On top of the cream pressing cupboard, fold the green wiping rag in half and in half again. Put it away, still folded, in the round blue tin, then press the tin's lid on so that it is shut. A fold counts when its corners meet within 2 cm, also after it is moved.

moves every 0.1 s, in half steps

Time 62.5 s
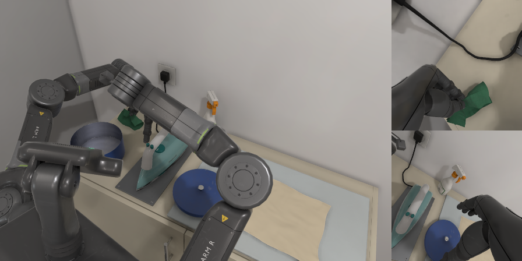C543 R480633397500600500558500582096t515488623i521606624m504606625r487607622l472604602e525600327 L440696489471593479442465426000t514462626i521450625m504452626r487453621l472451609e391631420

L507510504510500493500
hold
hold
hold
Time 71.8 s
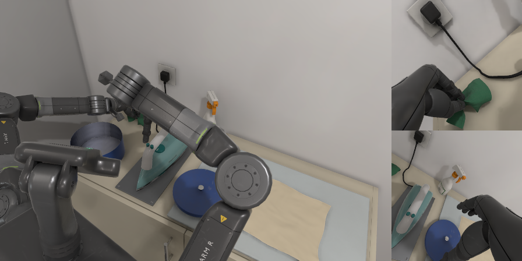C543 R479633397500600500558500582096t515488623i521606624m504606625r487607622l472604602e525600326 L441701490523593528441537428000t514463626i521451625m504452626r487453621l472451609e359638412

L489520480478500518500
L489514488481500518500e552434502
L492506494481498518500e547456505
L496506493480500517500e528486506
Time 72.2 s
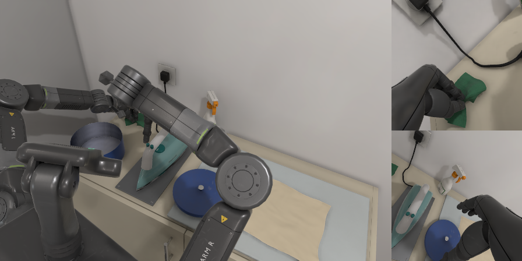C543 R479633397500600500558500582096t515488623i521606624m504606625r487607622l472604602e525600326 L439704488512598516438520424000t514463626i521451625m504452626r487453621l472451609e367627413

L499506493480500517500
L500508492479500515500
L500506494481500515500
L500506494483500514500
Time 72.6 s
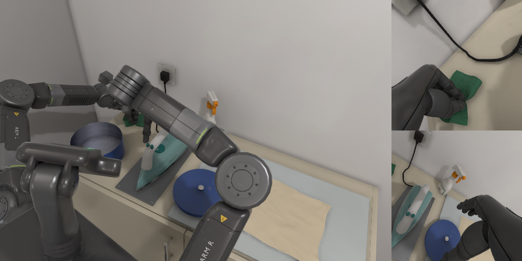C543 R479633397500600500558500582096t515488623i521606624m504606625r487607622l472604602e525600326 L438706487502600503437504423000t514463626i521451625m504452626r487453621l472451609e371628415

L500504494488500511500
hold
L499498496499500501500
hold
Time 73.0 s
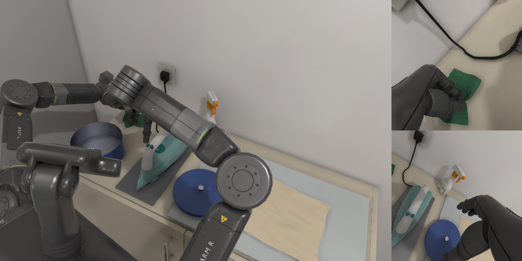C543 R479633397500600500558500582096t515488623i521606624m504606625r487607622l472604602e525600326 L438707486499600499437498423000t514463626i521451625m504452626r487453621l472451609e373629416

hold
hold
hold
L501498499
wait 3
L501486499493508504500
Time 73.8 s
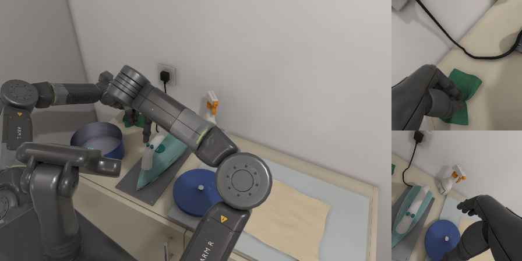C543 R479633397500600500558500582096t515488623i521606624m504606625r487607622l472604602e525600326 L438707486499600499437498423000t514463626i521451625m504452626r487453621l472451609e373629416

L503476500484514510500
L504464499477520514500
L506460497474522514500
L506460494476522512500
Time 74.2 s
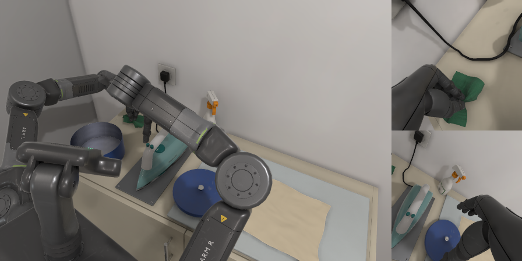C543 R479633397500600500558500582096t515488623i521606624m504606625r487607622l472604602e525600326 L438701486489598485428482433000t514462626i521450625m504452626r487453621l472451609e377631418

L506468494480520511500
L504478496487512507500
hold
hold
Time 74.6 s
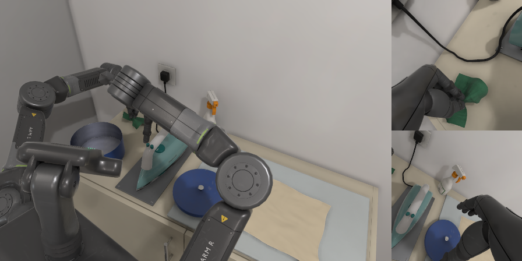C543 R479633397500600500558500582096t515488623i521606624m504606625r487607622l472604602e525600326 L439697486484596478425474440000t514462626i521450625m504452626r487453621l472451609e384632420

hold
hold
L501506499
L503518503503500500500
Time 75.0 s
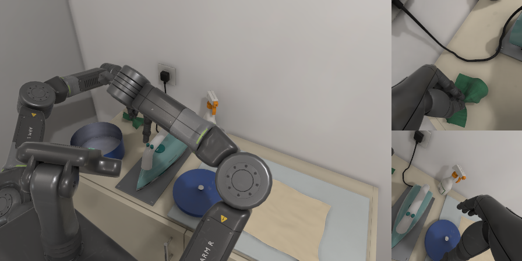C543 R479633397500600500558500582096t515488623i521606624m504606625r487607622l472604602e525600326 L439698486484596478425474440000t514462626i521450625m504452626r487453621l472451609e384632420

L504522507507502496500
L506520509511502495500
L504516507513502493500
L503514506514500492500
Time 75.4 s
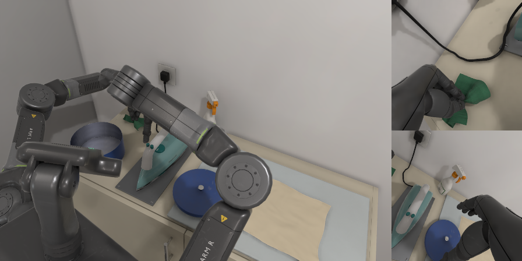C543 R479633397500600500558500582096t515488623i521606624m504606625r487607622l472604602e525600326 L440702488487598484423480439000t514462626i521450625m504452626r487453621l472451609e383634420

L500514503514500489500
L499514499517500486500
L499514496517500486500
L497510494516500488500
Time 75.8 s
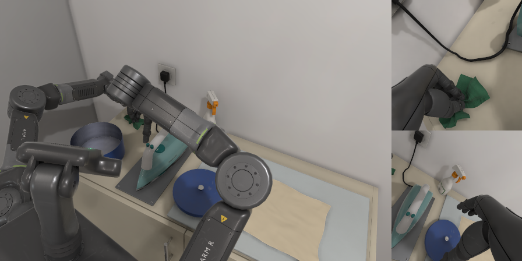C543 R479633397500600500558500582096t515488623i521606624m504606625r487607622l472604602e525600326 L440706489496600496422494438000t514462626i521450625m504452626r487453621l472451609e376636419

L500506494511500492500
hold
hold
hold
L495494489504498493500
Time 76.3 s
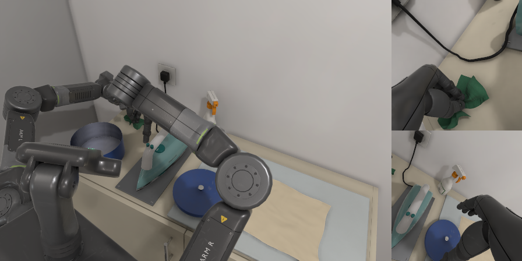C543 R479633397500600500558500582096t515488623i521606624m504606625r487607622l472604602e525600326 L440706489499600499422499437000t514463626i521450625m504452626r487453621l472451609e373636418

L489488477509496489500
L486488471507494490500
L491488470504492496500
L493496473501492499500
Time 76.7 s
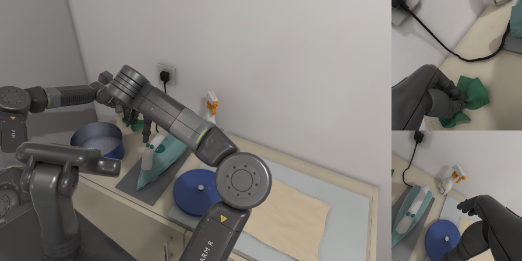C543 R479633397500600500558500582096t515488623i521606624m504606625r487607622l472604602e525600326 L438705485504600503424505435000t514463626i521451625m504452626r487453621l472451609e366634415

L493500473500492500500
L493504479494492506500
L495504483491492511500
L497504489491494511500
